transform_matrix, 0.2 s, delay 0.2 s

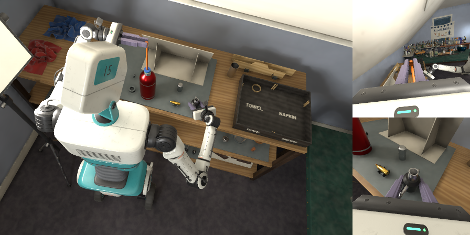R 440 -379 36, 72 34 -61, 43 -90 0, 52. L 465 -73 447, 2 -100 -4, -100 -2 0, 17. Base. Camera -316 -244 1271, 46 -3 -89, 14 -98 10
right matrix: 0.550 0.430 0.716 0.440 0.258 -0.903 0.344 -0.379 0.795 -0.004 -0.607 0.036; gripper: 0.052
left matrix: -0.004 -1.000 0.016 0.465 -0.036 -0.016 -0.999 -0.073 0.999 -0.004 -0.036 0.447; gripper: 0.017
base: 0.000 0.000 0.000

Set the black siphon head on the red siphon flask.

right matrix: 0.549 0.431 0.716 0.440 0.258 -0.902 0.345 -0.379 0.795 -0.005 -0.606 0.036; gripper: 0.041
left matrix: -0.004 -1.000 0.014 0.466 -0.036 -0.014 -0.999 -0.074 0.999 -0.004 -0.036 0.371; gripper: 0.000
